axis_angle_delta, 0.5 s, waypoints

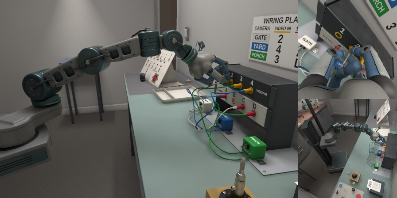R 743 -398 183, 69 -38 -61, -48 -87 0, 3, tips 0 -11 157, 23 0 158, 0 12 158, 24 0 98. Base. Camera 64 -824 393, 57 75 -34, 79 -61 -3

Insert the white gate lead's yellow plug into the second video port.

position: 0.1 0.1 0.0; rotation: -0.62 -0.28 0.73 0.1; gripper: 2.3; thumb: 0.0 -1.2 -0.2; index: 0.8 0.0 -0.1; middle: 0.0 0.8 -0.1; ring: 0.0 0.0 0.1
base: 0.0 0.0 0.0
